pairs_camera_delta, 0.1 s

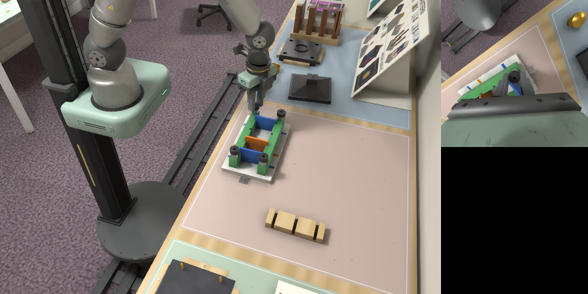R 105 -128 1079, 2 71 70, 75 -48 46, 25. Camera 754, -2 -71 -71

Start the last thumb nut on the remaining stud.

position x=+0 y=+3 z=+3 grip=-25
